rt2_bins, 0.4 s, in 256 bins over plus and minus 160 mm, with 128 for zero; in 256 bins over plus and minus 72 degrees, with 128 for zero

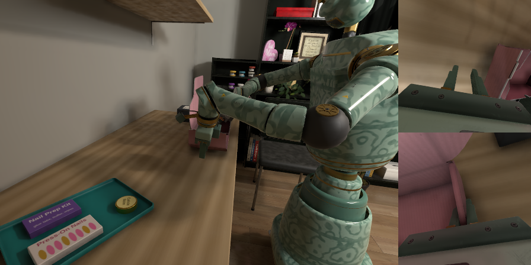R 576 -99 783, 54 0 -84, 0 -100 0, 9. L 566 263 812, 9 -29 -95, -2 -96 29, 30. Base. Camera 465 902 1109, 18 -93 -34, -98 -20 5

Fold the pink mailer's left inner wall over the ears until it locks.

0 128 128 128 128 128 128 244 128 93 137 123 128 128 185 128 128 128
